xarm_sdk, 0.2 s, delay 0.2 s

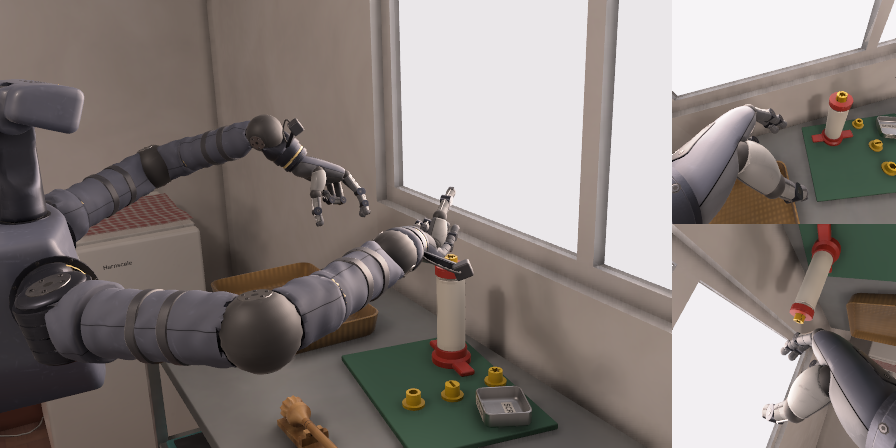R 708 -201 348, 74 47 49, 28 44 -85, 74, tips 15 2 124, 23 91 125, 6 91 125, -10 40 66, -21 39 60. L 632 70 292, 5 -45 -89, -100 -8 -2, 87, tips 15 4 124, 24 -98 126, 6 -98 125, -10 -40 66, -22 -39 60. Base. Camera 12 -1266 725, 39 87 -29, 90 -43 -5
right.set_servo_cartesian([707.7, -201.2, 348.3, -60.1, 11.4, -51.3])
right.set_gripper_position(656)
right.move_thumb(15.1, 2.1, 124.3)
right.move_index(23.3, 91.2, 125.3)
right.move_middle(6.1, 91.2, 125.4)
right.move_ring(-9.7, 40.5, 66.1)
right.move_little(-21.5, 39.0, 59.8)
left.set_servo_cartesian([632.0, 70.4, 291.8, -178.8, -27.2, -86.0])
left.set_gripper_position(769)
left.move_thumb(15.2, 4.1, 124.1)
left.move_index(24.1, -97.5, 125.6)
left.move_middle(5.8, -97.9, 125.3)
left.move_ring(-9.7, -39.9, 66.1)
left.move_little(-21.7, -39.1, 59.6)
base.move(0.0, 0.0, 0.0)

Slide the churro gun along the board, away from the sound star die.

right.set_servo_cartesian([721.1, -187.4, 330.0, -59.1, 40.2, -60.0])
right.set_gripper_position(651)
right.move_thumb(15.3, 2.6, 124.3)
right.move_index(23.3, 91.3, 125.3)
right.move_middle(6.0, 91.8, 125.3)
right.move_ring(-9.7, 40.5, 66.2)
right.move_little(-21.4, 39.0, 59.9)
left.set_servo_cartesian([651.9, 55.2, 271.3, -178.6, -32.4, -85.2])
left.set_gripper_position(771)
left.move_thumb(15.3, 4.3, 124.1)
left.move_index(24.2, -97.6, 125.6)
left.move_middle(5.9, -98.1, 125.3)
left.move_ring(-9.7, -40.0, 66.7)
left.move_little(-21.4, -39.0, 58.9)
base.move(0.1, 0.0, 0.0)
